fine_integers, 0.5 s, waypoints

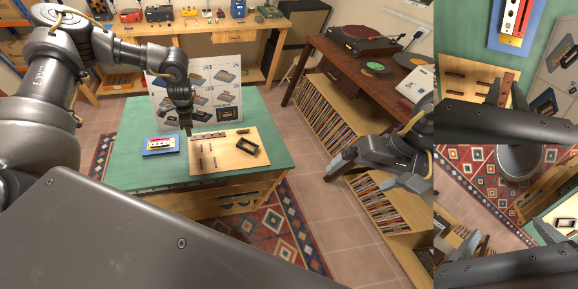R 390 -239 236, 0 0 -100, 0 100 0, 110. L 496 296 74, 0 0 -100, 87 49 0, 24. Base. Head 21 54. Camera 119 25 596, 55 21 -81, 35 -94 0
39048,-23873,23570,-33,-31413,-4,11000,49605,29584,7447,-15843,-27074,-11,2386,0,0,0,3601,9451

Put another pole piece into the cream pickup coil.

39021,-23827,23613,-31,-31418,-9,11000,53506,24873,5219,-15860,-27115,-22,2386,-4,0,2,3599,9451
